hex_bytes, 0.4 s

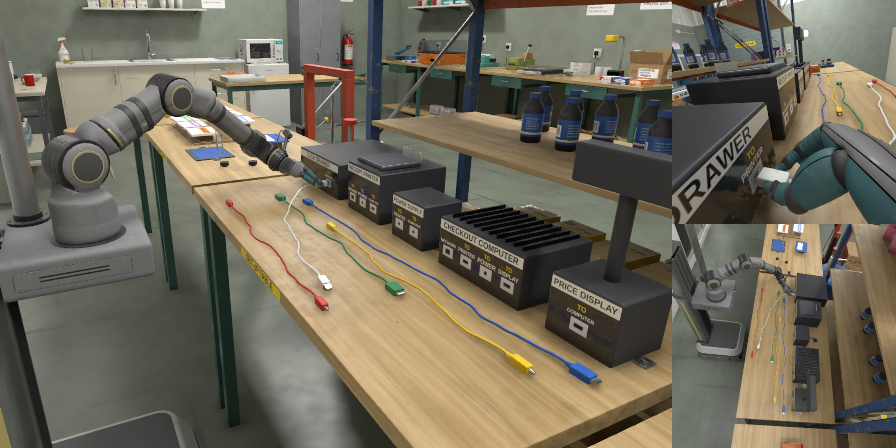R -46 405 1410, 76 60 24, 33 -4 -94, 3, tips 13 29 104, 13 51 105, 6 38 53. Base. Camera 444, 0 35 94, 100 0 0

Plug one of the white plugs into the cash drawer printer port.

8218178258B1801773FFF7F48047F6800800800800800800800800800
